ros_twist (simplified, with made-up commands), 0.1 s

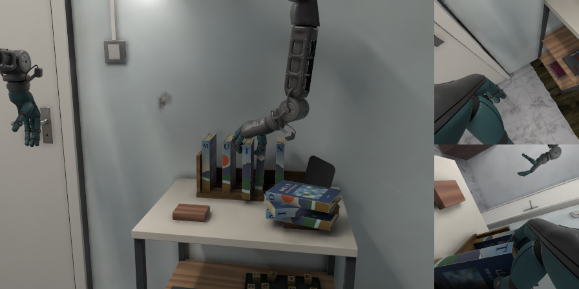R 140 -450 177, 57 0 -82, 22 96 16, 38, tips 15 21 124, 22 74 125, 4 74 125, -13 74 121. L 171 242 246, -55 11 -83, -80 23 56, 96, tips 15 12 123, 21 -106 124, 4 -106 125, -13 -107 122. Base. Camera -1154 -115 507, 96 -17 -23, -18 -98 0

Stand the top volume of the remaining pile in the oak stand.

right_twist: {linear: {x: -0.029, y: 0.013, z: 0.000}, angular: {x: 0.00, y: 0.00, z: 0.00}}
right_gripper: {position: 0.043}
right_thumb: {thumb_x: -0.001, thumb_y: -0.011, thumb_z: -0.003}
right_index: {index_x: -0.006, index_y: 0.013, index_z: 0.001}
right_middle: {middle_x: -0.005, middle_y: 0.019, middle_z: 0.001}
right_ring: {ring_x: 0.000, ring_y: 0.000, ring_z: 0.000}
left_twist: {linear: {x: 0.000, y: 0.000, z: 0.000}, angular: {x: 0.00, y: 0.00, z: 0.00}}
left_gripper: {position: 0.096}
left_thumb: {thumb_x: 0.000, thumb_y: 0.000, thumb_z: 0.000}
left_index: {index_x: 0.000, index_y: 0.000, index_z: 0.000}
left_middle: {middle_x: 0.000, middle_y: 0.000, middle_z: 0.000}
left_ring: {ring_x: 0.000, ring_y: 0.000, ring_z: 0.000}
cmd_vel: {linear: {x: 0.000, y: 0.000}, angular: {z: 0.00}}
